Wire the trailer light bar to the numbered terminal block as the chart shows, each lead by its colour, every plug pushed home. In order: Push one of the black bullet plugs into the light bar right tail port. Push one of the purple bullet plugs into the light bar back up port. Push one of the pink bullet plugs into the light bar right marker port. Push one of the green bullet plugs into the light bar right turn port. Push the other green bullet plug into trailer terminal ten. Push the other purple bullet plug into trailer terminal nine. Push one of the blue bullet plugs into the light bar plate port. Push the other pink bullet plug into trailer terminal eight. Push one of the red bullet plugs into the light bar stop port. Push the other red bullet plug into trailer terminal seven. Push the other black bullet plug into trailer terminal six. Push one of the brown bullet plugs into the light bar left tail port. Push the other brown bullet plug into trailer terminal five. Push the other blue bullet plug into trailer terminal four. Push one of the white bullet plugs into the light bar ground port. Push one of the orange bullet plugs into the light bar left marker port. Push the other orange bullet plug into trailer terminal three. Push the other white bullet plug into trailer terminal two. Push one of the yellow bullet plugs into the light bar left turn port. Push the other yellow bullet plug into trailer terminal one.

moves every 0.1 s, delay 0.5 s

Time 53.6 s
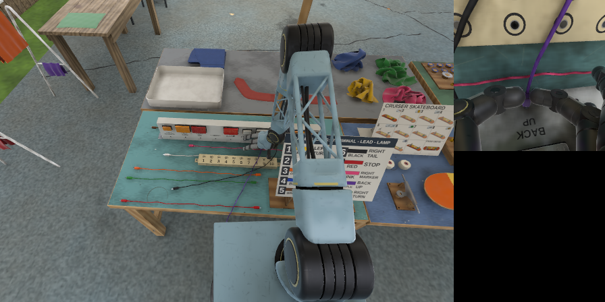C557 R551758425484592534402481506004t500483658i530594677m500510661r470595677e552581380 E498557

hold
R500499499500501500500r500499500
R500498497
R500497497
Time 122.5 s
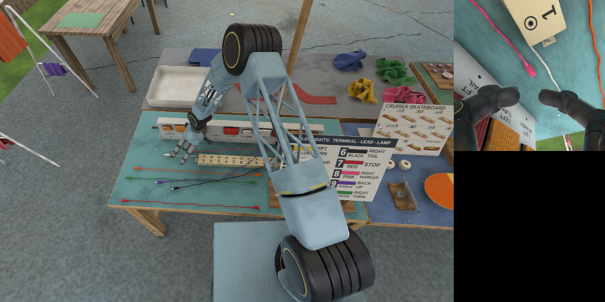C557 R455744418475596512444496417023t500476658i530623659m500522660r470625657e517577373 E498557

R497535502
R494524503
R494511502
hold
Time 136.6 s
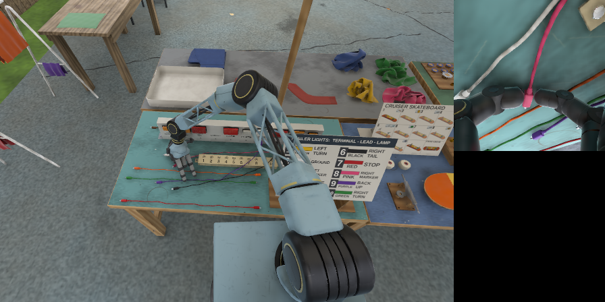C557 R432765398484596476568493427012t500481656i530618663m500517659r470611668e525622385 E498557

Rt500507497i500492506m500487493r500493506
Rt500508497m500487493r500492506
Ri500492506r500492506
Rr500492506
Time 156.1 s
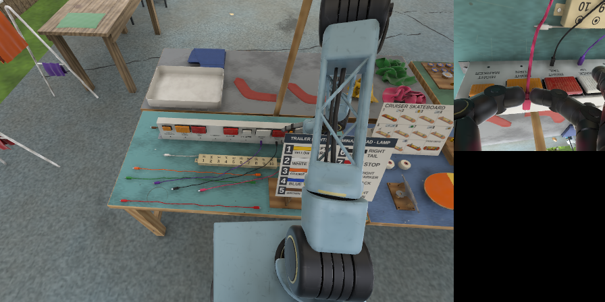C557 R597720413486592535401484502004t500483658i530594676m500510661r470594677e563552364 E498557

R504561507m500485491
R502547509t500510494m500484490
R500526508
R499511504
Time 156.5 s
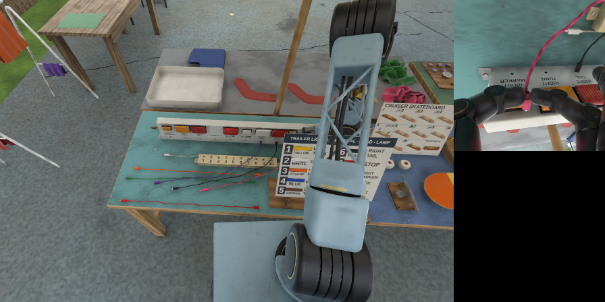C557 R614733415483593533402482501004t500483658i530595676m500510661r470594677e575566370 E498557

hold
Rt500508495i500499500m500487492
Rt500505497i500499501m500492495r500499500
hold
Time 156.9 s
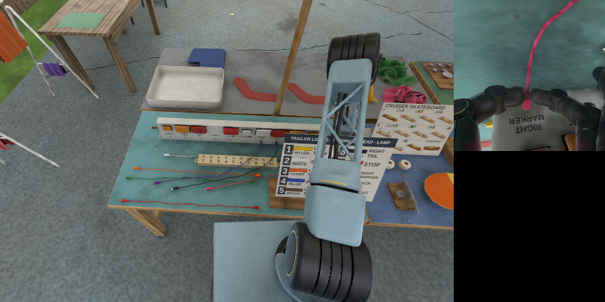C557 R618756417482592534402481501004t500483658i530595676m500510661r470594677e584588378 E498557

Rr500500499
R499498502499501500500
R498497505498502500500
R498497507498502500500
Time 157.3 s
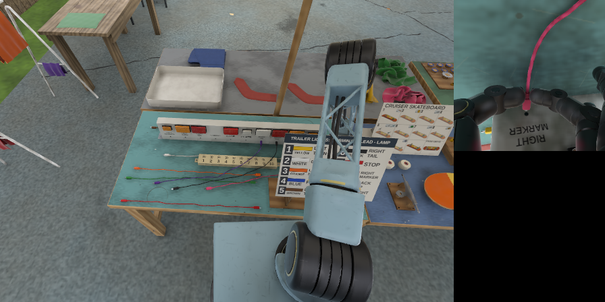C557 R618759419483592534402481501004t500483658i530594676m500510661r470594677e584590379 E498557

R499500506
R500502506
R499502505
R499501504
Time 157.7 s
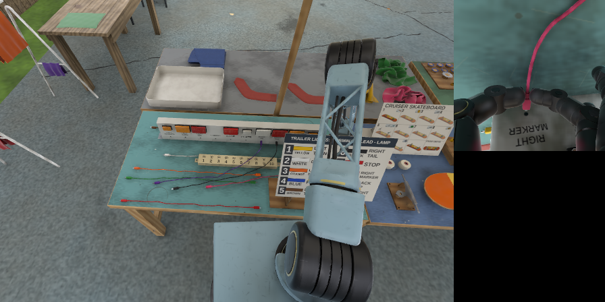C557 R618759419483592534402481501004t500483658i530594677m500510661r470593676e584590379 E498557

Rt500506497i500501499m500491495r500501500
Rt500507496m500489494
Rt500508496m500488493
Rt500509495m500486492
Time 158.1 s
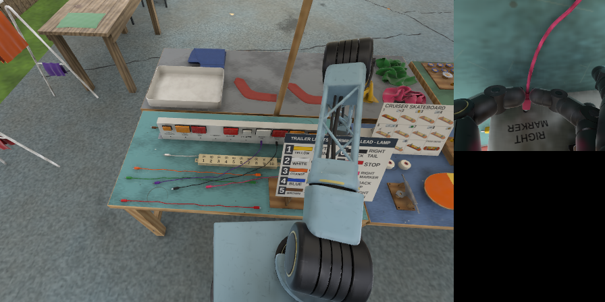C557 R618759421483593532402481504004t500483658i530594677m500510661r470594676e583590379 E498557

R500500502t500510494m500484490
R500501504
R500501505
R499501506
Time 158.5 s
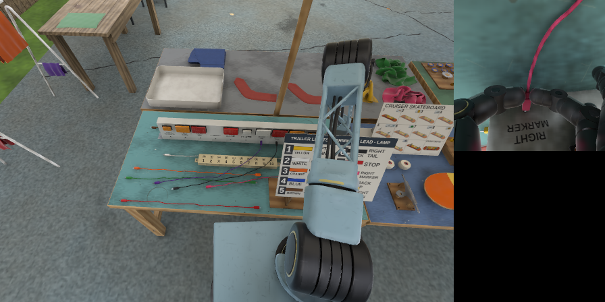C557 R617759422483593533402481504004t500483658i530595676m500510661r470595676e583591379 E498557

R499500506
R499500506
R500500506500500500500
R500500507500496500500
R500500507501493500500
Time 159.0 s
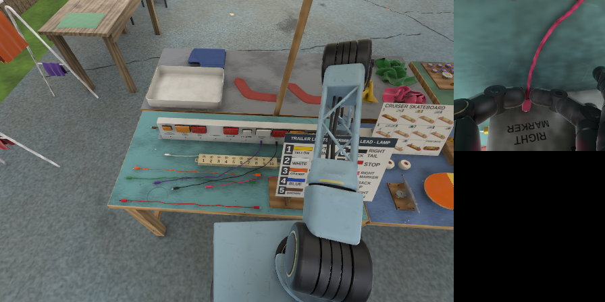C557 R618759422483593533402481503004t500483658i530595676m500510661r470595676e583591380 E498557

R500500506501491500500
R500500506501492500500
R499500507501495500500
hold
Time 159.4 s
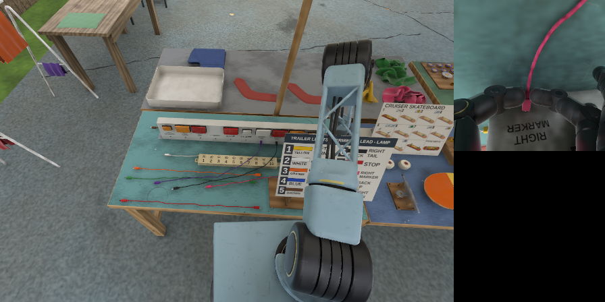C557 R618760423483593533402481502004t500483658i530595676m500510661r470595676e583591380 E498557

R498499507
hold
hold
R499500499
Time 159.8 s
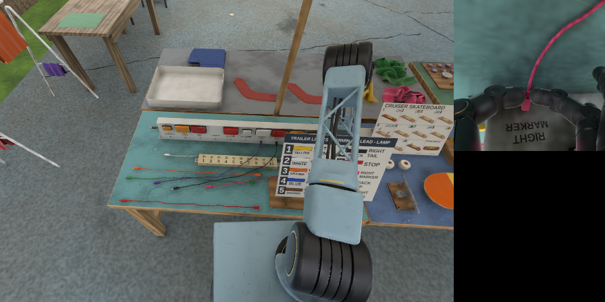C557 R618760423480593532402481491004t500483658i530595676m500510661r470595676e584593380 E498557

R498499496
R498500492
R498500489
R499500490
Rt500509495i500499500m500486491r500499501
